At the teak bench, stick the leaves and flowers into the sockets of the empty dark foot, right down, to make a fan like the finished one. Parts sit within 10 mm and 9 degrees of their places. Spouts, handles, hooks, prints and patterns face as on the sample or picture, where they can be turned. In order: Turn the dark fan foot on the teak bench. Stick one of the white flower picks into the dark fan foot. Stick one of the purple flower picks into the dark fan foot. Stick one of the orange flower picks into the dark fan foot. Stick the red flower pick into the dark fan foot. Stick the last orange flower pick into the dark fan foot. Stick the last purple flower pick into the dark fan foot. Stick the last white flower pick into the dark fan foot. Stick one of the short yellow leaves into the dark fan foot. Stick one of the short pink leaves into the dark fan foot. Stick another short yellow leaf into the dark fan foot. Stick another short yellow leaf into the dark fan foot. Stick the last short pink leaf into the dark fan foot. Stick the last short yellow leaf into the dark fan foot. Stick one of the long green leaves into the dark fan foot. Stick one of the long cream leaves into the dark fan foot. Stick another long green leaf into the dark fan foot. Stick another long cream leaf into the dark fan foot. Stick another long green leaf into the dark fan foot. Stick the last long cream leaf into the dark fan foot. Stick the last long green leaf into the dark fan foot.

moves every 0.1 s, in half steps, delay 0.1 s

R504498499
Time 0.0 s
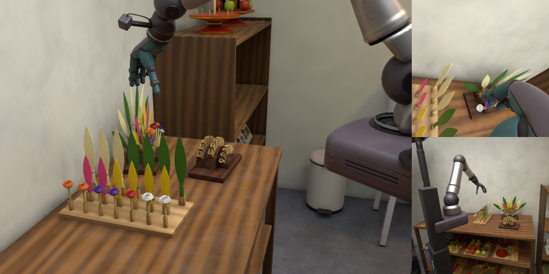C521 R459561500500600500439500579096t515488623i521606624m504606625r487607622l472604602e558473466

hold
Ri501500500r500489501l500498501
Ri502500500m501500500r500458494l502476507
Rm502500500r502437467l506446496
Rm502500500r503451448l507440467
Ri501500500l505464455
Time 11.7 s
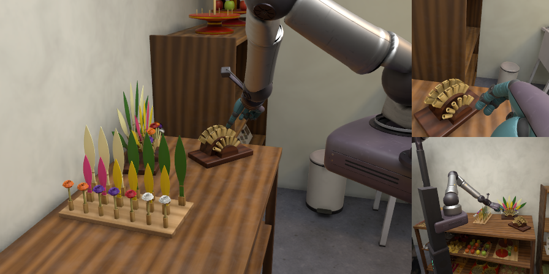C521 R521600548458583537548486586062t515508624i524585625m506586626r490540566l478539559e528504439

hold
hold
R503498500
hold
R504498502
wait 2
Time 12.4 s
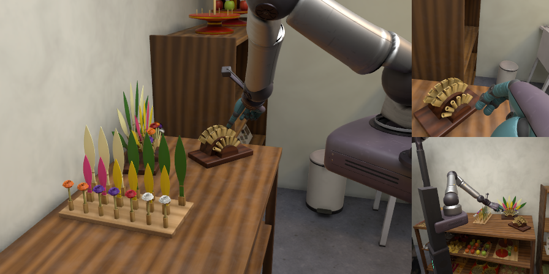C521 R521600547458583537549487586062t515508624i524585625m506586626r490540566l478539559e528504438

hold
B500500501
B499499507
B497497518
R504498499 B495494533
B493492546
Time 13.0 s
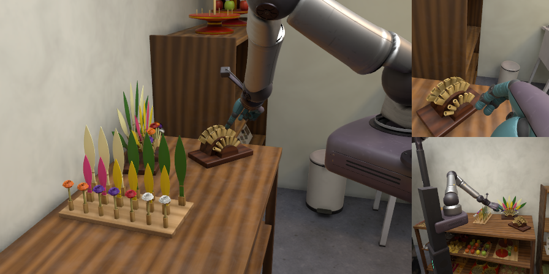C521 R519600545457583536547487587062t515508624i524585625m506586626r490540566l478539559e529504436

B491490557
B490489565
B489488571
B488487575
B488487577
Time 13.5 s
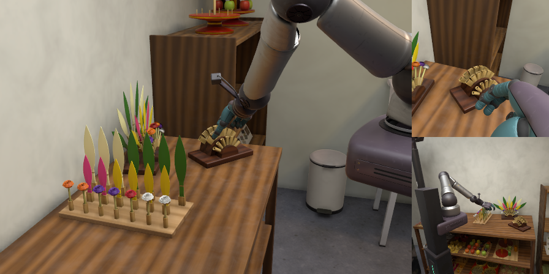C521 R506600523450583526528487595062t515508624i524585625m506586625r490540566l478539559e538504419

B489487576
B490488572
B490489565
B491491557
B493492546
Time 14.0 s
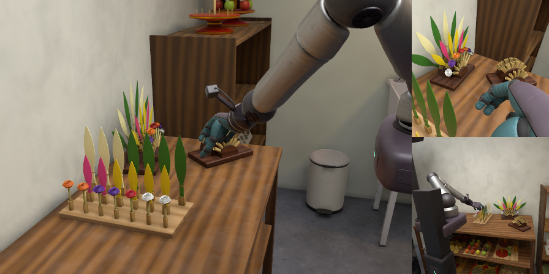C521 R496600488445583511499487599062t515508624i524585625m506586626r490540566l478539559e558504397

B495494534
B497497520
hold
hold
hold
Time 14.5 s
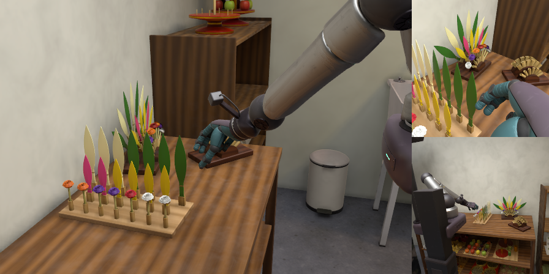C521 R495600477444583506490487599062t515508624i524585625m506586626r490540566l478539559e563504393

hold
hold
hold
hold
R503500500
R503508500e500510497
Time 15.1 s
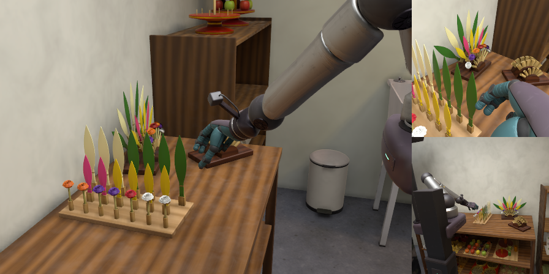C521 R495600478444583506490487599062t515508624i524585625m506586626r490540566l478539559e563504393

R504522502e500524500
R502538503e500540500
R502552503e499554498
R501564502e494564499
R503562500e496562498
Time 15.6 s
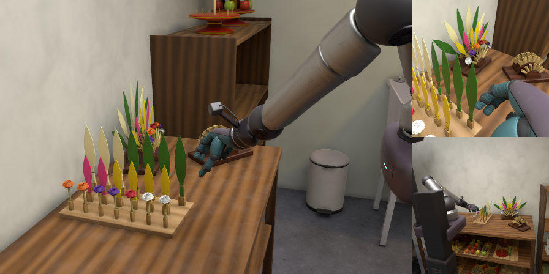C521 R495607478444583506490487599062t515508624i524585625m506586626r490540566l478539559e563509393

R503558500e497558500
R503554500e499554498
R504550502e502552499
R503552500e502556499
R502554503e502558499
